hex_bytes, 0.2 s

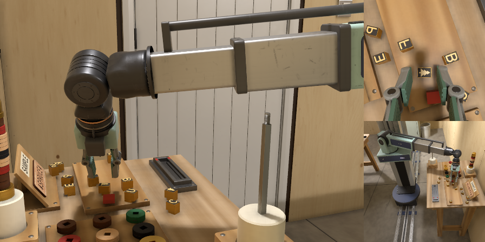R -154 291 763, -3 87 50, 100 0 6, 33. Base. Camera 1140, 0 24 97, 100 0 0

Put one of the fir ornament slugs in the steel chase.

7CB8058B57F180381BA97800800800
